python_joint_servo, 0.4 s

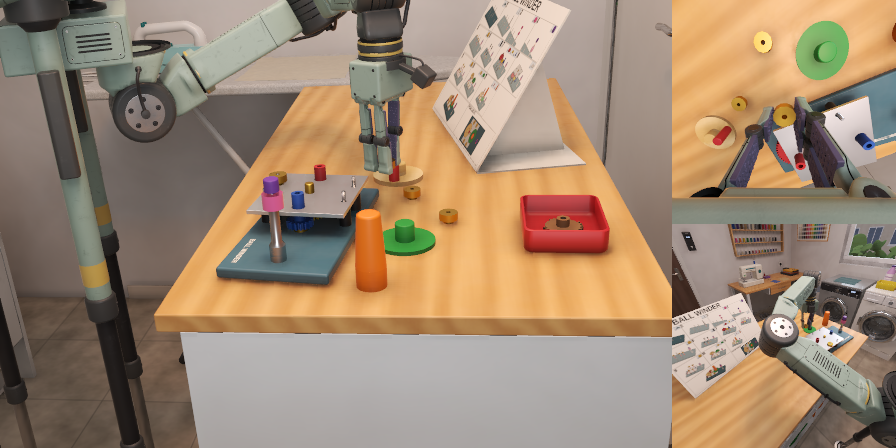R joints -5 114 80 94 66 97 -40, 568 -363 98, 1 -1 -100, -80 -60 0, 26. Torso joints 592. Base. Camera 253 -1428 473, 20 90 -40, 97 -24 -6
arm.servo_j([-0.088, 1.988, 1.391, 1.647, 1.144, 1.699, -0.703])
arm.gripper.move(0.026)
torso.move(0.592)
base.move(0.000, 0.000, 0.000)

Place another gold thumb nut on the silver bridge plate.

arm.servo_j([-0.080, 2.003, 1.258, 1.851, 1.059, 1.723, -1.640])
arm.gripper.move(0.018)
